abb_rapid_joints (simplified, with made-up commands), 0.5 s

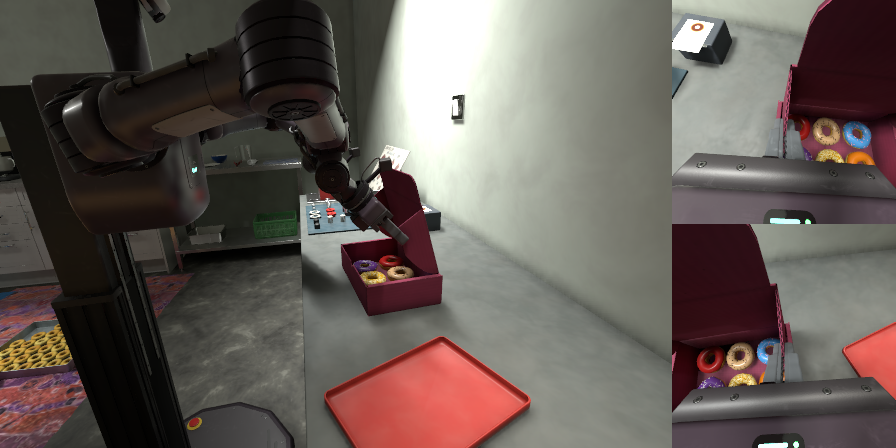R joints 104 34 -112 115 -65 -38 -9, 554 -112 176, 68 -3 -73, -6 -100 -2, 2. L joints 97 40 -104 116 -68 -41 -17, 554 126 178, 68 2 -73, 4 -100 1, 2. Torso joints 732. Base. Camera 306 -732 431, 16 94 -31, 98 -19 -6
T_ROB_R: MoveAbsJ [103.7,34.1,-111.6,115.0,-65.5,-38.3,-9.1], v10, fine, tool0;
T_ROB_R: g_MoveTo 2.1;
T_ROB_L: MoveAbsJ [97.0,39.9,-103.8,115.8,-67.6,-41.3,-16.6], v10, fine, tool0;
T_ROB_L: g_MoveTo 2.0;
Set_torso [732.1];
Set_base [0.0,0.0,0.0];

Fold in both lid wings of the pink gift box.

T_ROB_R: MoveAbsJ [100.1,30.5,-127.9,122.1,-48.5,-70.8,-9.2], v150, fine, tool0;
T_ROB_R: g_MoveTo 0.3;
T_ROB_L: MoveAbsJ [101.4,37.5,-132.1,124.6,-28.1,-71.0,-30.5], v300, fine, tool0;
T_ROB_L: g_MoveTo 0.1;
Set_torso [732.9];
